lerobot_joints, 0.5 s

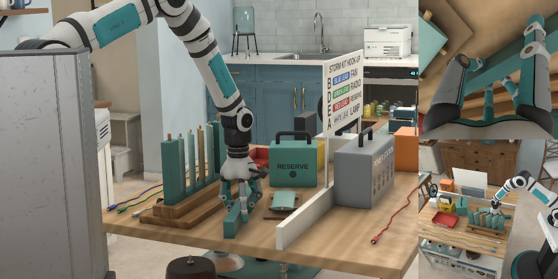R joints 43 61 90 0 29 -124, 467 -386 26, 0 -1 -100, 15 99 -1, 27, tips 0 -23 147, 95 -30 143, 11 18 147, -11 18 147, -97 -32 142. Torso joints 867. Base. Camera -1334 -474 620, 97 9 -21, 8 -100 -4
{"j1.pos": 43.5, "j2.pos": 60.8, "j3.pos": 90.0, "j4.pos": -0.4, "j5.pos": 28.8, "j6.pos": -124.4, "grip.pos": 17, "thumb_x.pos": 0.0, "thumb_y.pos": -22.6, "thumb_z.pos": 146.9, "index_x.pos": 94.9, "index_y.pos": -30.3, "index_z.pos": 143.4, "middle_x.pos": 11.1, "middle_y.pos": 18.1, "middle_z.pos": 146.7, "ring_x.pos": -10.9, "ring_y.pos": 18.2, "ring_z.pos": 146.6, "little_x.pos": -96.5, "little_y.pos": -31.7, "little_z.pos": 142.2, "t1.pos": 867.4, "forward.pos": 0.0, "left.pos": 0.0, "turn_left.pos": 0.0}

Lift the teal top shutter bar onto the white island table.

{"j1.pos": 43.5, "j2.pos": 57.8, "j3.pos": 91.8, "j4.pos": -0.4, "j5.pos": 30.0, "j6.pos": -124.5, "grip.pos": 27, "thumb_x.pos": 0.0, "thumb_y.pos": -30.6, "thumb_z.pos": 146.5, "index_x.pos": 105.4, "index_y.pos": -34.4, "index_z.pos": 136.1, "middle_x.pos": 17.5, "middle_y.pos": 24.9, "middle_z.pos": 146.2, "ring_x.pos": -17.6, "ring_y.pos": 25.0, "ring_z.pos": 146.1, "little_x.pos": -106.4, "little_y.pos": -34.4, "little_z.pos": 134.5, "t1.pos": 867.4, "forward.pos": 0.0, "left.pos": 0.0, "turn_left.pos": 0.0}
